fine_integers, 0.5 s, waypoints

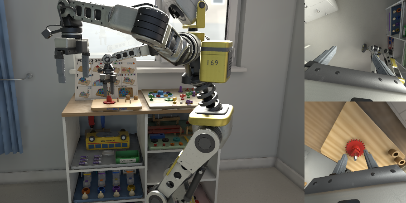R 597 -219 841, 0 0 -100, -14 -99 0, 50. L 309 466 1061, 0 0 -100, 0 -100 0, 110. Base. Camera -246 1175 1197, 36 -90 -24, -93 -37 1
59742,-21935,84105,-31302,2163,-41,5049,30883,46587,106069,-31413,-2,3,11000,0,0,0

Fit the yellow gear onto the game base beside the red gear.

52315,-25994,89913,-31096,4027,-32,3349,30872,46588,106072,-31413,-1,0,11000,-25,0,0
